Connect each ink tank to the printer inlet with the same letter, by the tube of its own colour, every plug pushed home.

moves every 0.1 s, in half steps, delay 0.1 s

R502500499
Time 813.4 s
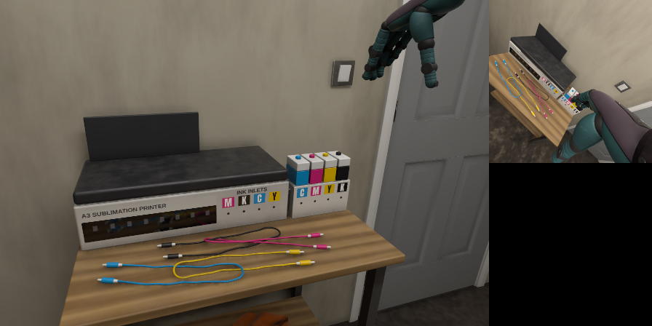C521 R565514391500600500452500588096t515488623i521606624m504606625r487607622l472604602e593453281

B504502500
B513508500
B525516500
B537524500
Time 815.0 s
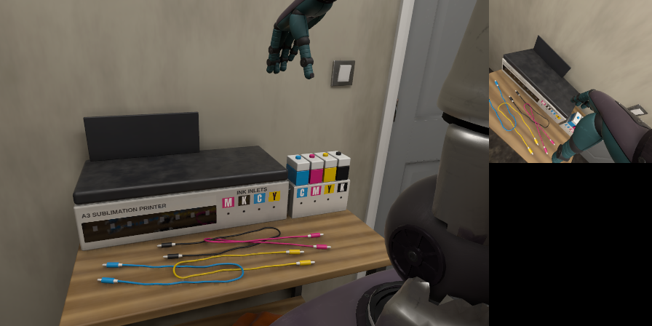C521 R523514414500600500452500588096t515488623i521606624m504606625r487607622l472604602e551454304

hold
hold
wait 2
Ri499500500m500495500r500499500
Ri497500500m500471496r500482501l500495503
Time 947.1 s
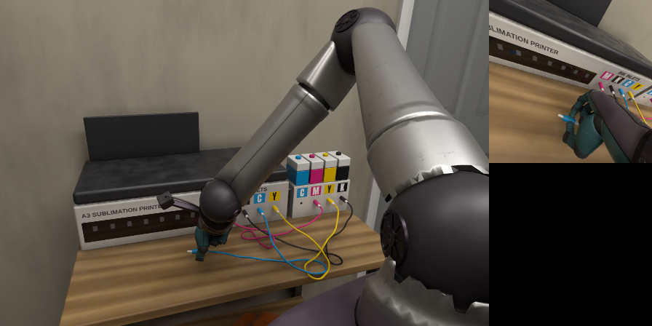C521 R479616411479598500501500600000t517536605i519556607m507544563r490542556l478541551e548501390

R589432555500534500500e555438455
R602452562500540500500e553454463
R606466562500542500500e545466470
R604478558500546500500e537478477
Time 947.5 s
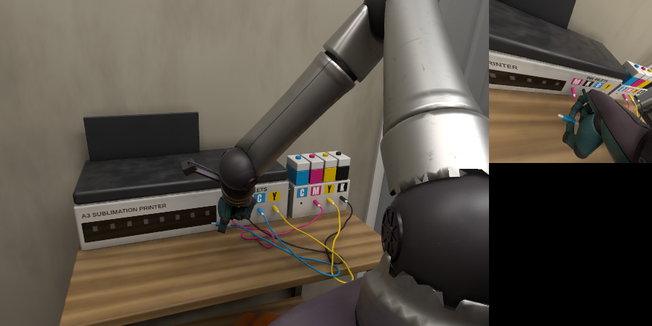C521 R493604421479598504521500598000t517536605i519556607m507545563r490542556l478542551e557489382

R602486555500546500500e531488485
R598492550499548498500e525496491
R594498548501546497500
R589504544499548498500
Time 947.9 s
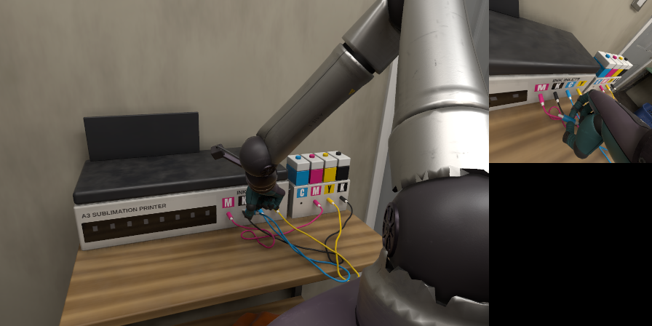C521 R510602430481598509546500589000t517536605i519556607m507545563r490542556l478542551e563486378

R588508542499548498500
R585508541499548498500
R584510539499546498500
R584510538499546498500e516522512
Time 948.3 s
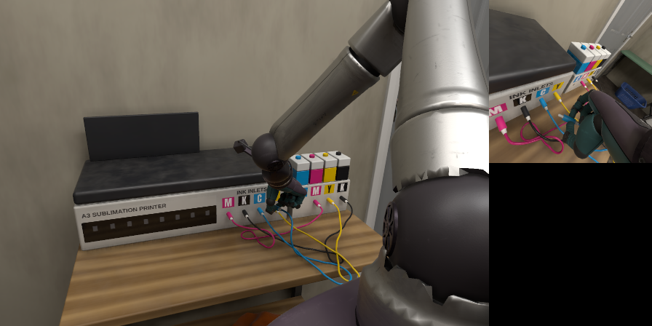C521 R525604438485598513569501572000t517536605i519556607m507545563r490542556l478542551e565487379

R584510538499546498500e517526513
R584510538499546498500e518528515
R582512539499546498500
R576516540499544498500
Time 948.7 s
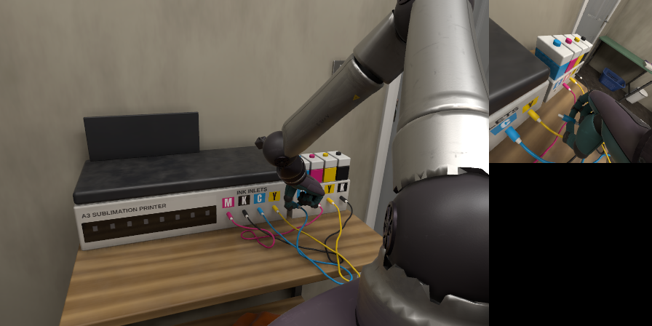C521 R539605445490598516586500551000t517536605i519556607m507545563r490542556l478542551e568491381

R560524542499536498500
R540538546500526500500
R519544542502516499500
R504544535502508499500
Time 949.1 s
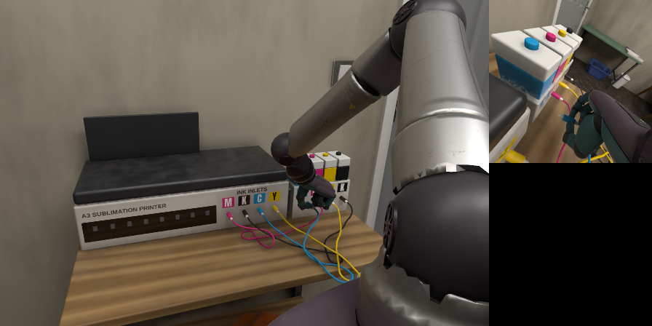C521 R549610452493598517594501533000t517536605i519556607m507545563r490542556l478542551e570497384

R498530524
R498516513
hold
hold
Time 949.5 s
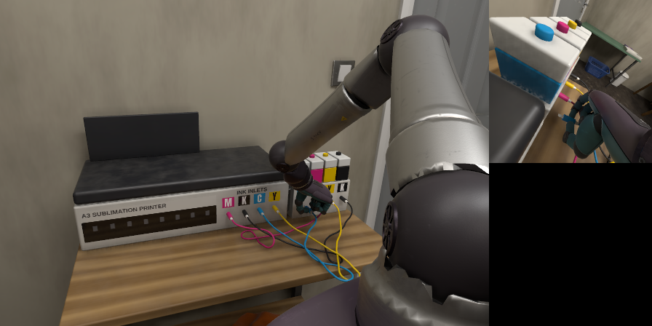C521 R549616457495598518595500531000t517536605i519556607m507545563r490542556l478542551e568504389

Rt503516492i503484490r500501499
hold
hold
hold
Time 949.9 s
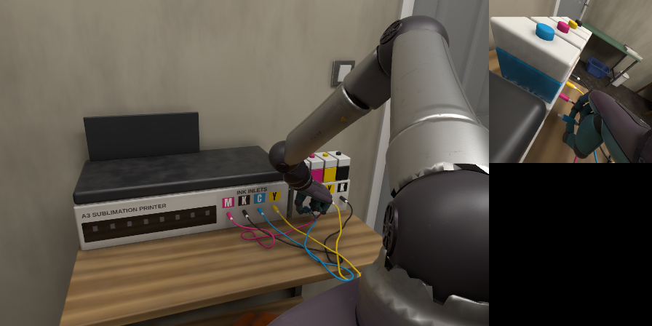C521 R549616457495598518595500531000t518536606i519556607m507545563r490543556l478542551e568504389

hold
hold
R498498497
hold
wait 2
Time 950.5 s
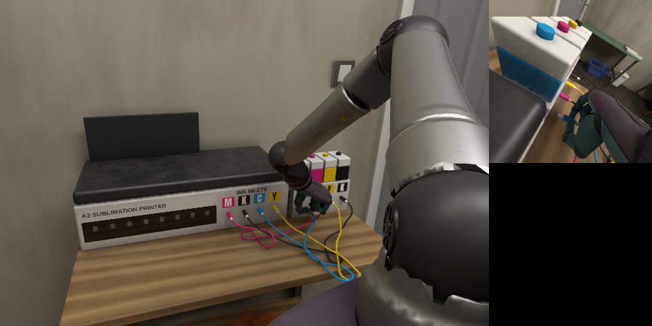C521 R549616456494598518595500531000t518536606i519556607m507545563r490543556l478542551e568504389

hold
R498498508500506500500
R495498519501510502500
R491498524
R492498523
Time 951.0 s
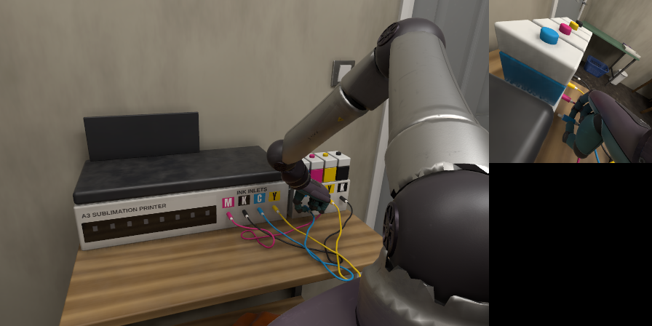C521 R548616458495598518596500528000t518536606i519555607m507545563r490543556l478542551e567505389

R493498520500502500500
R494498517
R495498512
hold
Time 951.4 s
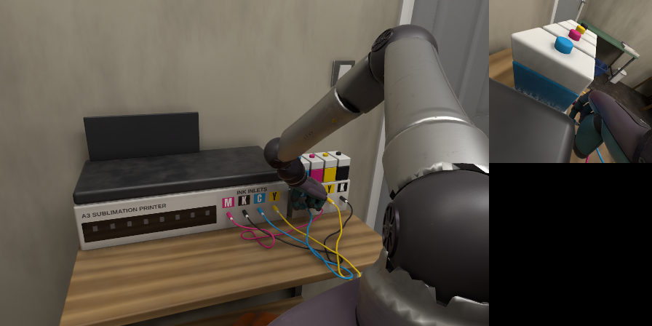C521 R547616462495598518597500526000t517536606i519556607m507545563r490543556l478542551e565507391

hold
hold
hold
R497498506
R495498512
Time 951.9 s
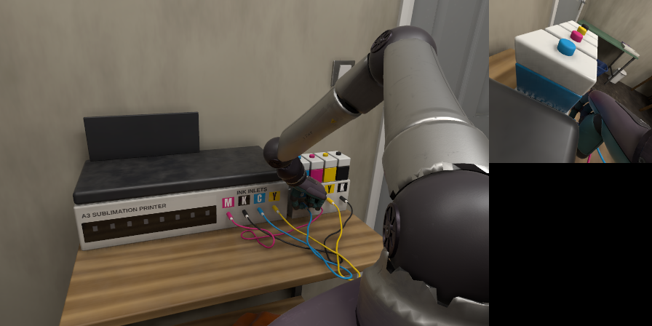C521 R547616462495598518597500526000t517536606i519556607m507545563r490543556l478542551e565507391

R493498516
R491496517
R490496519
R488496519
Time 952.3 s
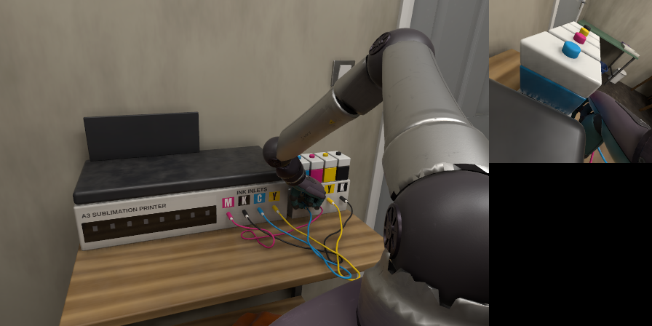C521 R546615464495598518597500526000t516536605i519556608m507545563r490543556l478542551e565508391

R490496515
hold
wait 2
R498498501t503508496i502491495
R502498492500500500500t501500500i500499500
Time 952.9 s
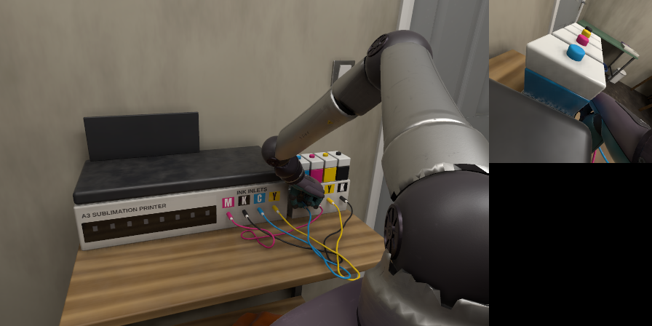C521 R546615464495598518597500525000t515536605i519556608m507545563r490543556l478542551e564509392

R504498491t500498500i500502500
Rt500496502i499504500
Rt500495500
R503496494
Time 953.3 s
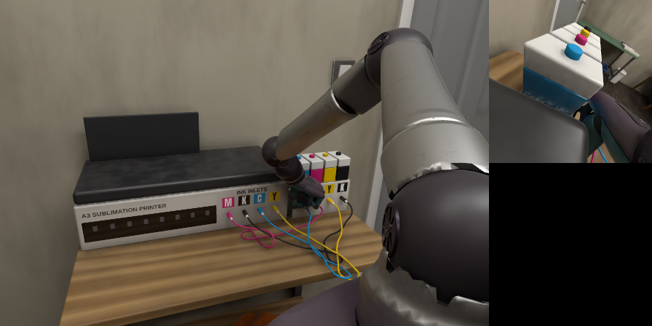C521 R546615464495598518597500526003t515534606i518559608m507545563r490543556l478542551e564508392

R504482491t501500499i500503500m500499502r500499502l500499501
R505466485t501499500i499505500m500499506r500499504l501498503
R506442469501496502500m500498507l501498505
R506428450503490501500t501498501i500502500m500499507r500499506
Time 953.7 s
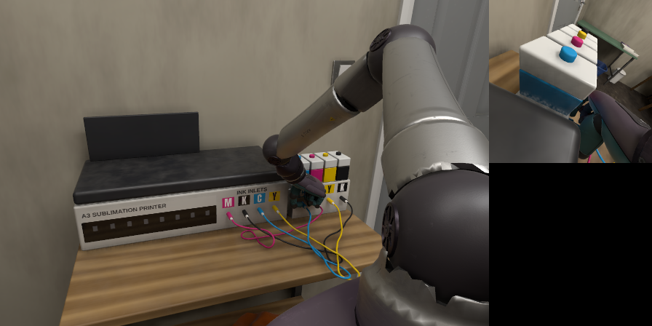C521 R547613463495598518597500525008t516531606i518563608m507544565r490542558l478541552e565506390

R500432436506476503500m500500505r500500504e536418445
R495448427511464503500m500501504r500501503l500500502e537422440
R488462422512456505500r500500502
R485468421513454506500l500500502
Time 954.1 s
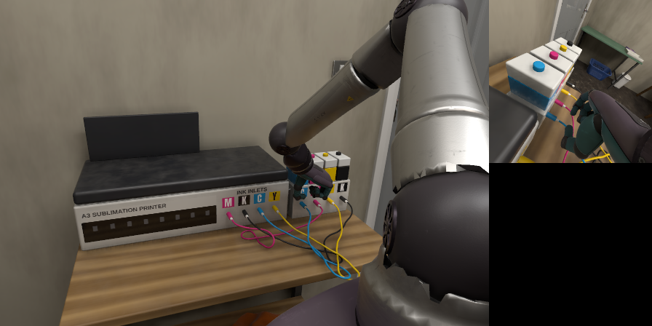C521 R547603454492598520593500536010t517529606i518565608m507543573r490541563l479539557e570493382

R485468421511454507500
R485470421512454509500r500499501l500500502
R487472420510454510500r500499501
R485472421510454510500r500499501
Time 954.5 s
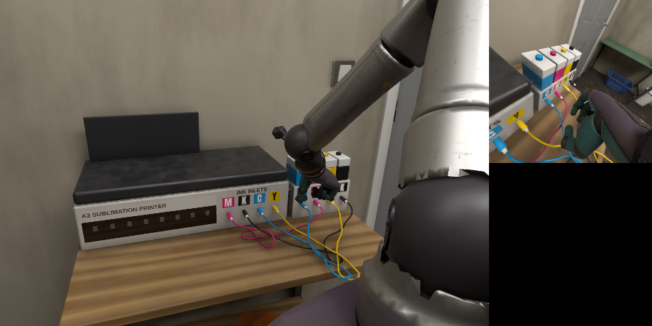C521 R544597441482595524580500560011t517529607i518565608m507544574r490541565l478539559e575482371

R485472426509456511500r500500501e541464431
R487474432508458509500
R490480446505468509500
R493486460504476507500
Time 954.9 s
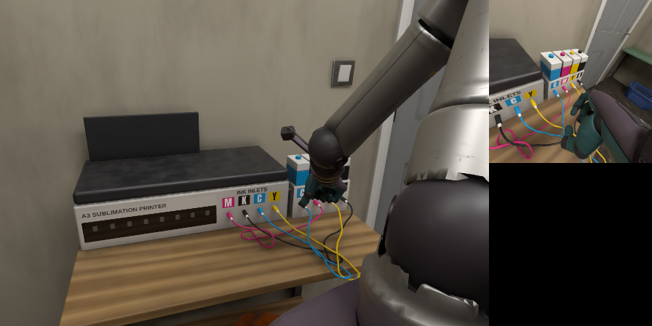C521 R541593429471593523562500578011t517529607i518565608m507544574r490540566l478539560e581475359

R496492477
hold
hold
hold
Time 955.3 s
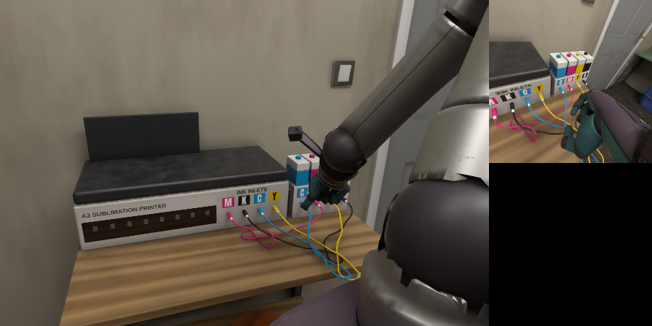C521 R540591423466591521554500584011t517529607i518565608m507544574r490540566l478539560e584473354

hold
hold
hold
hold
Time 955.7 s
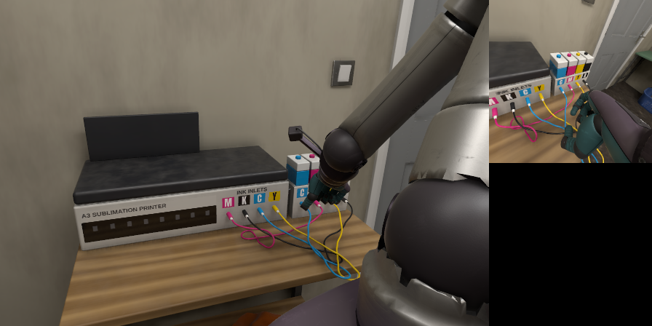C521 R540591423465591521554500584011t517529607i518565608m507544574r490540566l478539560e584473354

hold
hold
hold
hold
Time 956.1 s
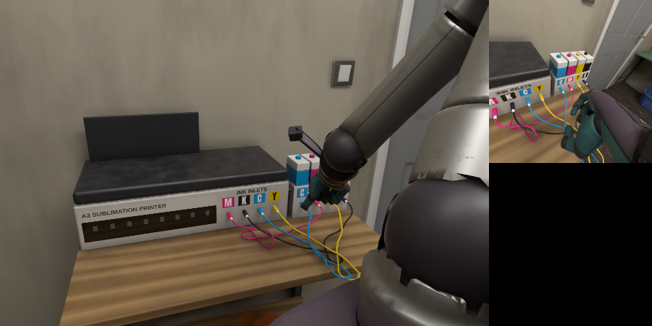C521 R540591423465591521554500584011t517529607i518565608m507544574r490540566l478539560e584473354

done
